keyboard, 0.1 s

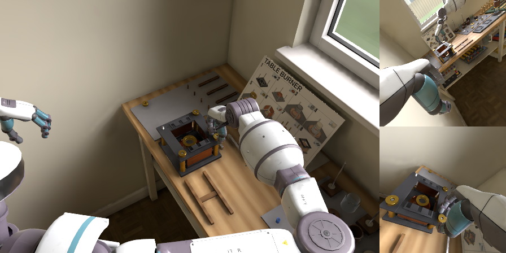R 100 962 812, 1 100 0, -36 0 93, 27, tips 21 34 153, 34 82 155, 9 82 154. L -521 845 712, 1 100 1, -93 1 -36, 58, tips 21 -19 153, 30 -97 154, 6 -97 155. Base. Camera 1100, 0 75 66, 100 0 0

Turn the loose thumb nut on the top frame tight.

R> q7 L> x1
